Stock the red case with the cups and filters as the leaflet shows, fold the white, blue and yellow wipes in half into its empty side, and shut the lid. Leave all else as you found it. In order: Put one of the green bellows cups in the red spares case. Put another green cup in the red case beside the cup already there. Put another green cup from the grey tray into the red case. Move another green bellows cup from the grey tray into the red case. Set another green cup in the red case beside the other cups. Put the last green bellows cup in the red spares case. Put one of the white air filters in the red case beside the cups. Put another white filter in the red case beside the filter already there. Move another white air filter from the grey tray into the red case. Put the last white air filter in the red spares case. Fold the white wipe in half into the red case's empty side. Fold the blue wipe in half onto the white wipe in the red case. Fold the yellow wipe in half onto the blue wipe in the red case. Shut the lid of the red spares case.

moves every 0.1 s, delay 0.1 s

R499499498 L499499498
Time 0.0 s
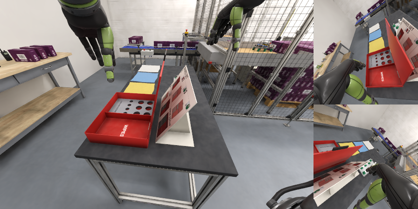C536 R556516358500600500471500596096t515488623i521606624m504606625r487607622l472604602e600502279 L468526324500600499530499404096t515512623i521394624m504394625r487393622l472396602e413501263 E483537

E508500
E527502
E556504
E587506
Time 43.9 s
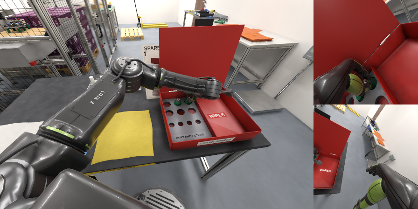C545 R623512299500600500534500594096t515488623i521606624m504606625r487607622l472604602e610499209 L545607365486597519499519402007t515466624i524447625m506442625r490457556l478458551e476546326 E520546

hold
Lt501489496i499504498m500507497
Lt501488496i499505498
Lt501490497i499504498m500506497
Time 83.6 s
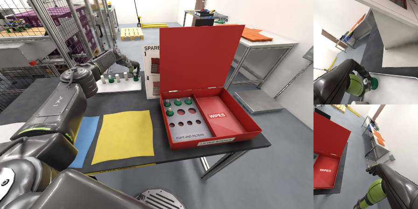C545 R623512299500600500534500594096t515488623i521606624m504606625r487607622l472604602e611499209 L461608427497599517431510429011t515469624i524447626m506439625r490459566l479461559e434556329 E520546

Lt501492498m500503499r500500497l501500497
Lt501492498i499504499m499505498r500500497l501499498
Lt501491498l501499498
Li499505498m500506498r500500497l500500498
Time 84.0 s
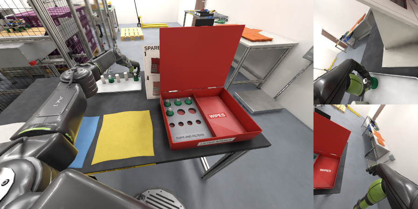C545 R623512299500600500534500594096t515488623i521606624m504606625r487607622l472604602e611499209 L461608427497599517431510429009t515467624i524446625m506440625r490459562l479460556e434556329 E520546

Li499505498l500500498
L500497498t500491497r500499497l500500498
L500490498
L500481498m499505498r500499497l500499498
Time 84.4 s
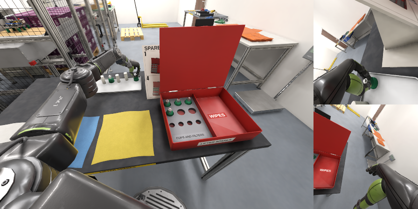C545 R623512299500600500534500594096t515488623i521606624m504606625r487607622l472604602e611499209 L461608427497599517431510429008t515467624i524447625m507441625r490459559l479460553e433556329 E520546

Re500500501 L499472498e498483500
L499466496
L497468487t501491498r500499499l500499499
L494475476
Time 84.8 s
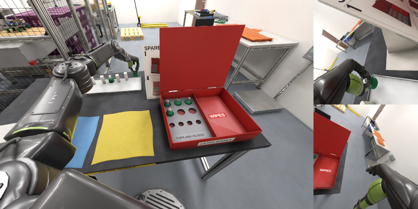C545 R623512299500600500534500594096t515488623i521606624m504606625r487607622l472604602e611499209 L461597426497599517431510429007t515466624i523448625m506441625r490458557l478459551e431550329 E520546

L491481467
L491486459t501489497m500507497
L494490454500500500500t501488496i499505498e455488473
L500491454t501487496m500508497e464489475
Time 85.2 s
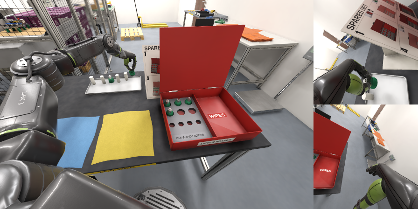C545 R623512299500600500534500594096t515488623i521606624m504606625r487607622l472604602e611499209 L458589413497598517431510428006t515466624i523448625m506441625r490458556l478458551e411543321 E520546

L504492454500499500500i499506498r499499499
L507493454500498500500
L508494454499497500500m499509496
L508494454499496500500
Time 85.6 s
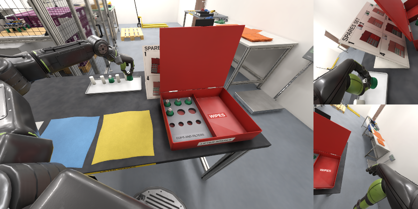C545 R623512299500600500534500594096t515488623i521606624m504606625r487607622l472604602e611499209 L459586394497598518432511427005t515465624i524449625m506441625r490457556l478458550e396540310 E520546

L509495454499495500500
L510496455499494500500
L515497456500493500500
L521497459500492500500e499495498
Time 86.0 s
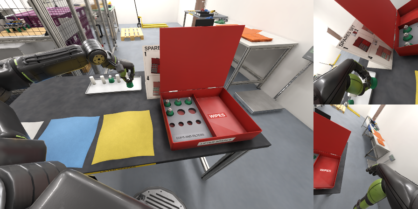C545 R623512299500600500534500594096t515488623i521606624m504606625r487607622l472604602e611499210 L463585374496598517438511422004t515465624i524450624m505442625r489457556l478458550e389542302 E520546

L527498462499492500500e508489507
L531498466499492500500t500487496i499503499
L535498469499491500500
L538499472500491500500
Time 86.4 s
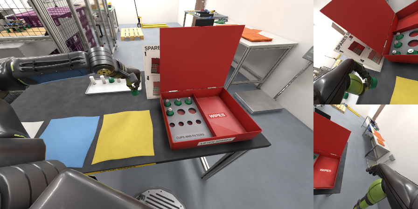C545 R623512299500600500534500594096t515488623i521606624m504606625r487607622l472604602e611499210 L474584358494598516448511415004t515465624i524450625m505442625r489457556l478458550e391538304 E520546

L540499477500491500500
L543499481499491500500e549476529
L545500486499492500500
L546500491500493500500
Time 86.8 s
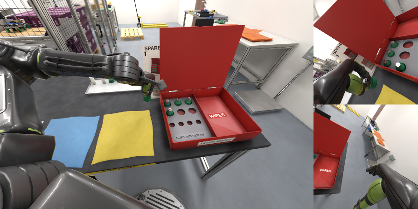C545 R623512299500600500534500594096t515488623i521606624m504606625r487607622l472604602e611499210 L491584347491598515460510409004t515464624i524449625m505442625r489457556l478458550e408530316 E520546

L545501494500494500500
L545501496500495499500t499489496i499503499e555492514
L545502497500495499500t499492498i499501500m501507497e554494510
L545503499500495499500e555498506
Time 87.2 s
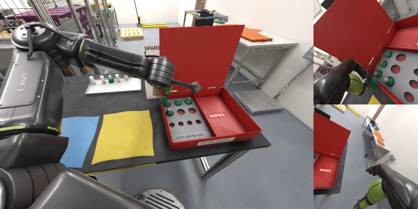C545 R623513299500600500534500594096t515488623i521606624m504606625r487607622l472604602e611499210 L511585345490598514469510406004t515464624i524449625m505442625r489457556l478458550e433525325 E520546

L541509499500496500500t499492497i499502499
L534517500500497500500m499506497
L523523502
L510527503
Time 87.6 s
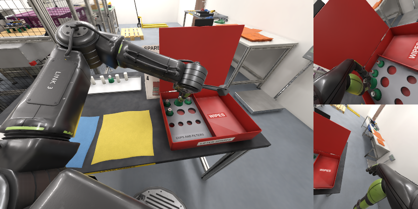C545 R623513299500600500534500594096t515488623i521606624m504606625r487607622l472604602e611499210 L527588345489598513475510404005t515465624i523449625m507442625r489457556l478458550e454526327 E520546

L502525502t500489496m500507496
L499520501t500491498i500501500m500507497
L499512500
L499504500
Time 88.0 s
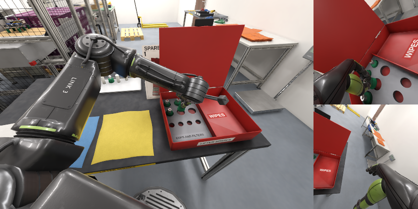C545 R623512299500600500534500594096t515488623i521606624m504606625r487607622l472604602e611499209 L532600346489598513475510404005t515465624i523449625m506442624r489457556l478458550e458533328 E520546

Lt500491497i499502499
hold
hold
hold
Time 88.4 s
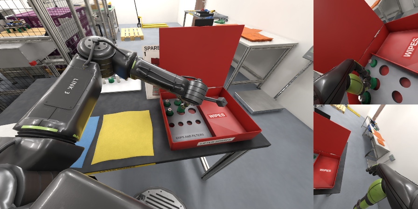C545 R623512299500600500534500594096t515488623i521606624m504606625r487607622l472604602e611499209 L532601346489598513475510404005t515465624i523449625m506441625r489457556l478458550e458534329 E520546

hold
L498499500
hold
L498499500
Le501497499
hold
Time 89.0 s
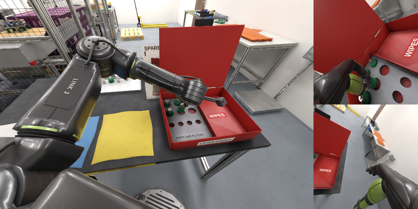C545 R623513299500600500534500594096t515488623i521606624m504606625r487607622l472604602e611499209 L532601347489598513475510404005t515465624i523449625m506441625r489457556l478458550e458534329 E520546

L499499499
L500502499
L501505499
L501507499
